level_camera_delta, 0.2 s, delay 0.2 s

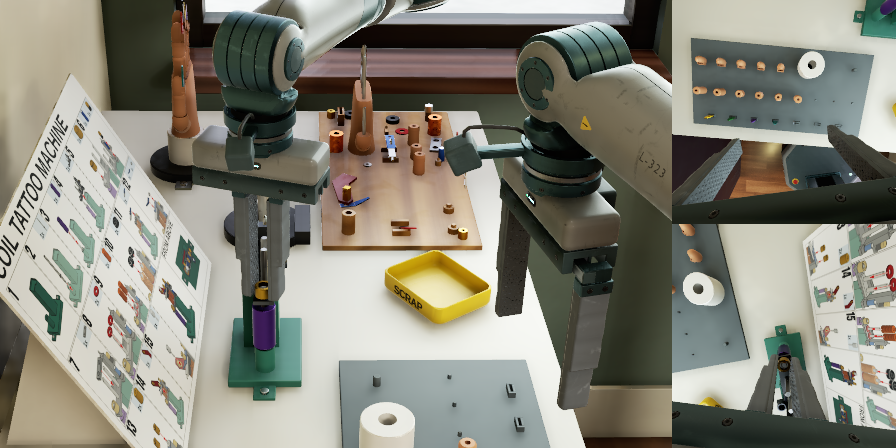R -68 647 985, 0 100 0, -95 0 30, 18. L 188 590 803, 0 100 0, -26 0 97, 128. Base. Camera 767, 1 50 86, 100 -1 0

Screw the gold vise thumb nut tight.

R500499500500542500495 L500500500
